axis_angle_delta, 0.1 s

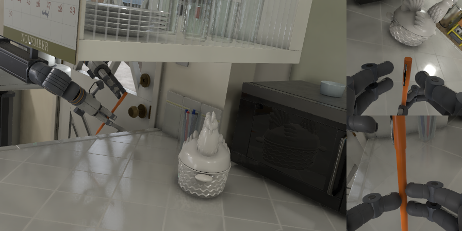R 693 92 1038, -1 84 -54, 99 -7 -12, 4, tips 0 -12 129, 12 9 130, -12 9 130. L 679 131 1125, 83 17 -54, 45 -78 43, 26, tips 0 22 145, 12 -21 147, -12 -21 147. Camera 1768 -738 1436, -66 70 -26, 70 71 13

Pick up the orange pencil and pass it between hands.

right position: 0.0 0.0 0.0; rotation: 0.25 -0.83 0.50 0.2; gripper: 0.0; thumb: 0.0 0.7 -0.4; index: 0.0 -0.5 -0.3; middle: 0.0 -0.6 -0.3
left position: 0.3 0.0 0.0; rotation: -0.07 1.00 -0.03 0.1; gripper: 2.2; thumb: 0.0 -0.2 -0.1; index: 0.0 0.3 0.0; middle: 0.0 0.3 0.0
